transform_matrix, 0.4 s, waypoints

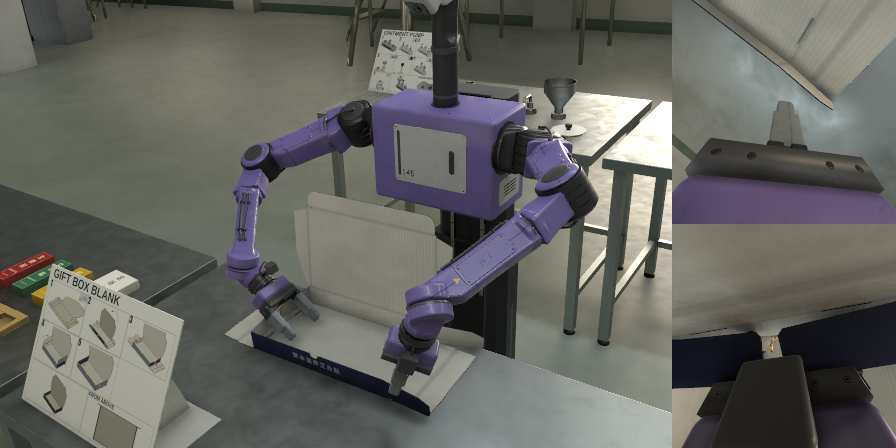R 478 -142 820, -2 83 -56, -100 -3 0, 80. L 609 212 881, 8 -33 -94, -41 85 -33, 0. Base. Camera 1508 856 1776, -69 -58 -44, -61 79 -8
right matrix: 0.015 -1.000 -0.021 0.478 -0.561 -0.026 0.827 -0.142 -0.827 -0.001 -0.562 0.820; gripper: 0.080
left matrix: -0.910 -0.407 0.079 0.609 -0.409 0.850 -0.333 0.212 0.068 -0.335 -0.940 0.881; gripper: 0.000
base: 0.000 0.000 0.000

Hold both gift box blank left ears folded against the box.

right matrix: 0.016 -0.999 -0.027 0.476 -0.575 -0.032 0.818 -0.143 -0.818 0.003 -0.575 0.808
left matrix: -0.927 -0.365 0.086 0.616 -0.373 0.876 -0.304 0.214 0.035 -0.314 -0.949 0.838
